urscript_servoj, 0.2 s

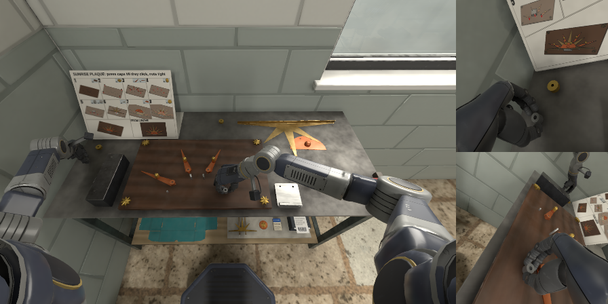R joints 36 56 -101 87 79 -45 -37, 419 8 33, 0 4 -100, 12 99 4, 8, tips 15 36 124, 24 59 125, 7 58 125, -10 43 56, -22 42 51. L joints 60 59 -70 36 44 -38 19, 570 616 23, 3 3 -100, -79 -61 -4, 21, tips 15 -29 124, 23 -65 125, 6 -65 125, -10 -40 66, -21 -39 60. Torso joints 627. Base. Head 0 53. Camera 108 2 680, 60 0 -80, 0 -100 0
servoj([0.6329, 0.9741, -1.7619, 1.5149, 1.3708, -0.7855, -0.6438]) # right
rq_move(233) # right
set_thumb([0.015, 0.036, 0.124]) # right
set_index([0.024, 0.059, 0.125]) # right
set_middle([0.007, 0.058, 0.125]) # right
set_ring([-0.010, 0.043, 0.056]) # right
set_little([-0.022, 0.042, 0.051]) # right
servoj([1.0489, 1.0352, -1.2191, 0.6263, 0.7639, -0.6650, 0.3329]) # left
rq_move(199) # left
set_thumb([0.015, -0.029, 0.124]) # left
set_index([0.023, -0.065, 0.125]) # left
set_middle([0.006, -0.065, 0.125]) # left
set_ring([-0.010, -0.040, 0.066]) # left
set_little([-0.021, -0.039, 0.060]) # left
set_torso([0.627])
set_base([0.000, 0.000, 0.0000])
set_head([0.0007, 0.9204])

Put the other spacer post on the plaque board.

servoj([0.6315, 0.9700, -1.7634, 1.5082, 1.3715, -0.7832, -0.6500]) # right
rq_move(255) # right
set_thumb([0.016, 0.052, 0.119]) # right
set_index([0.023, 0.051, 0.122]) # right
set_middle([0.006, 0.050, 0.121]) # right
set_ring([-0.011, 0.042, 0.056]) # right
servoj([1.0336, 1.0276, -1.2136, 0.5941, 0.7685, -0.6408, 0.3211]) # left
rq_move(216) # left
set_thumb([0.016, -0.035, 0.122]) # left
set_index([0.023, -0.062, 0.124]) # left
set_middle([0.006, -0.061, 0.124]) # left
set_ring([-0.010, -0.040, 0.065]) # left
set_little([-0.021, -0.039, 0.059]) # left
